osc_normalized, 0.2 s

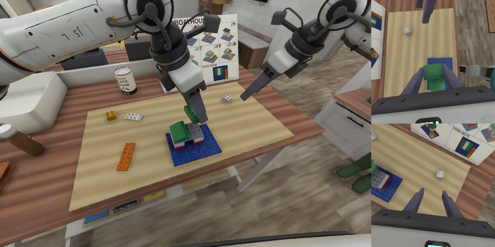R 527 -265 120, 31 20 -93, 55 -83 0, 60. L 438 -62 132, 13 -33 -93, -93 -36 0, 63. Base. Camera 148 -6 404, 66 -5 -75, -8 -100 0

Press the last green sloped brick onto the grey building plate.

[0.000, 0.000, 0.000, 0.000, 0.000, 0.000, 0.07, -0.051, 0.003, -0.114, 0.000, -0.002, -0.137, 0.18, 0.000, 0.000, 0.000]
